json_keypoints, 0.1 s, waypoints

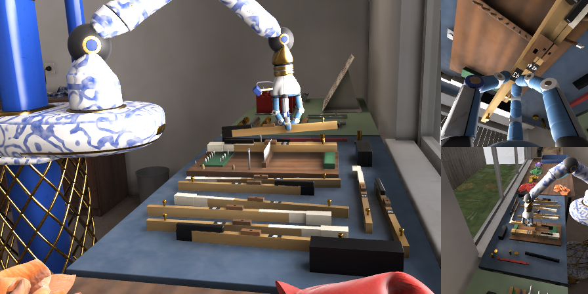R 560 229 881, 7 -4 -100, 0 100 -4, 6, tips 0 -16 145, 5 7 142, -5 7 142. Base. Camera 675 -1113 1137, -23 95 -23, 97 23 -5
{"arm": {"points": [551.0, 233.2, 1001.0, 559.9, 215.9, 881.9, 560.0, 241.9, 881.0], "thumb": [0.0, -15.6, 145.0], "index": [5.1, 7.0, 142.3], "middle": [-5.4, 6.9, 142.5]}, "base": [0.0, 0.0, 0.000]}

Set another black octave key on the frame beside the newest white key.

{"arm": {"points": [551.6, 239.6, 996.6, 560.2, 219.1, 877.4, 560.3, 253.9, 876.5], "thumb": [0.0, 8.5, 130.9], "index": [-16.6, -9.8, 123.0], "middle": [16.5, -9.9, 123.1]}, "base": [0.2, -0.7, 0.000]}
